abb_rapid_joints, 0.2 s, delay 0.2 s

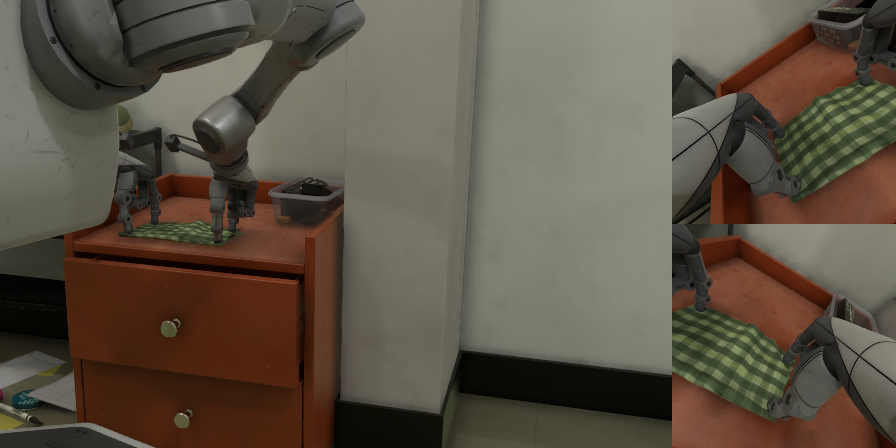R joints 95 5 -110 53 -99 33 -110, 672 210 416, -5 14 -99, 96 29 0, 37, tips 13 14 134, 16 88 135, 7 47 80, -11 44 72. L joints 31 69 -53 112 33 -54 75, 628 371 417, 2 -14 -99, -98 -19 0, 40, tips 12 -12 134, 16 -90 136, 7 -47 80, -11 -43 71. Torso joints 295. Camera -393 -686 789, 82 51 -25, 53 -85 2
T_ROB_R: MoveAbsJ [95.5,4.9,-109.8,53.2,-99.3,33.2,-109.7], vmax, fine, tool0;
T_ROB_R: g_MoveTo 36.8;
T_ROB_R: Set_thumb [12.7,14.4,133.5];
T_ROB_R: Set_index [15.8,87.7,135.4];
T_ROB_R: Set_middle [6.8,47.2,80.4];
T_ROB_R: Set_ring [-10.8,43.6,71.6];
T_ROB_L: MoveAbsJ [30.9,69.5,-52.5,112.2,32.7,-54.3,75.4], vmax, fine, tool0;
T_ROB_L: g_MoveTo 39.8;
T_ROB_L: Set_thumb [12.3,-12.4,133.8];
T_ROB_L: Set_index [16.0,-89.7,135.7];
T_ROB_L: Set_middle [7.0,-47.1,80.0];
T_ROB_L: Set_ring [-10.6,-43.3,71.4];
Set_torso [295.0];

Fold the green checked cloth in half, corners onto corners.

T_ROB_R: MoveAbsJ [95.6,4.6,-110.4,53.2,-100.0,33.7,-107.4], vmax, fine, tool0;
T_ROB_R: g_MoveTo 53.0;
T_ROB_R: Set_thumb [11.3,4.7,133.3];
T_ROB_R: Set_index [16.9,100.8,134.4];
T_ROB_R: Set_middle [6.8,47.2,80.5];
T_ROB_L: MoveAbsJ [30.5,69.2,-52.3,112.0,32.1,-54.7,76.3], vmax, fine, tool0;
T_ROB_L: g_MoveTo 47.7;
T_ROB_L: Set_thumb [11.3,-7.4,133.8];
T_ROB_L: Set_index [16.2,-94.7,135.5];
T_ROB_L: Set_middle [6.9,-47.1,80.1];
T_ROB_L: Set_ring [-10.6,-43.3,71.7];
